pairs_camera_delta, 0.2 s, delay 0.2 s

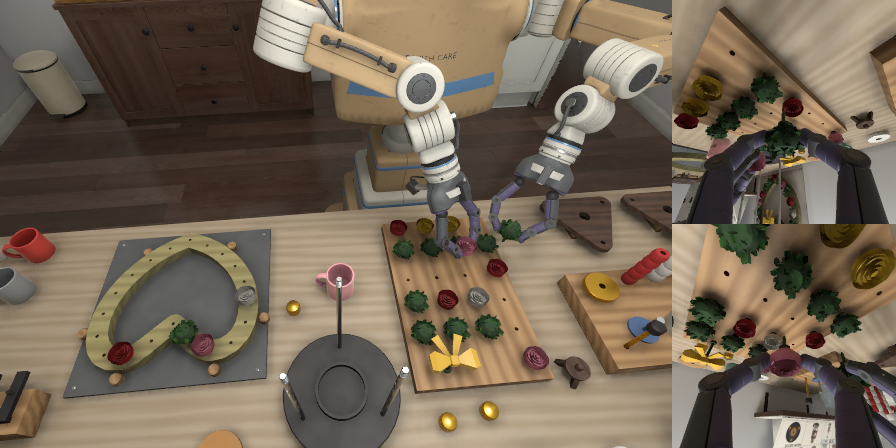R 240 39 645, 39 83 39, 73 -54 42, 30, tips 0 -22 145, 0 24 146. L 338 12 667, -33 86 38, 80 47 -37, 30, tips 0 23 145, 0 -23 146. Base. Camera 655, -1 -62 -79

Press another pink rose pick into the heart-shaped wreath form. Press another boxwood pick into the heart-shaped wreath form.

R: position x=-46 y=-23 z=+2 rotation rx=-0.1 ry=+1.3 rz=+1.5 grip=-15 thumb thumb_x=+0 thumb_y=+30 thumb_z=-14 index index_x=+0 index_y=-44 index_z=-25 | L: position x=-52 y=+58 z=-45 rotation rx=-0.5 ry=+1.0 rz=+1.2 grip=-15 thumb thumb_x=+0 thumb_y=-30 thumb_z=-14 index index_x=+0 index_y=+43 index_z=-24 | base forward=+0 left=+0 turn_left=+0.0
